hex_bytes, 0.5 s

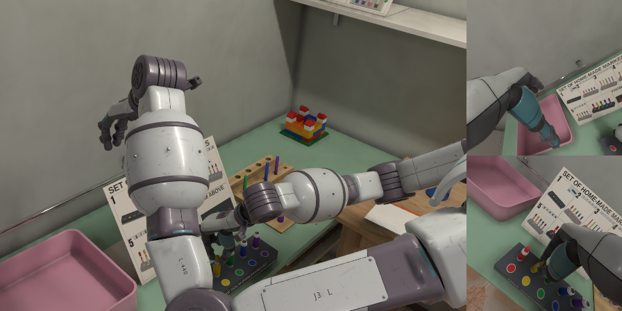R 7 938 952, 3 100 -1, -84 3 54, 4, tips 22 39 153, 25 71 155, 9 56 79. L -192 586 908, 0 100 0, 77 0 -64, 119, tips 22 14 152, 30 -130 154, 6 -130 154. Base. Camera 1050, 3 54 84, 100 -6 0

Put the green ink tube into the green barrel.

5B68D26577FA800853CB37FE75D8017DE8D57FF8007FA874800800800800800800000800800800800800800800800800800800800
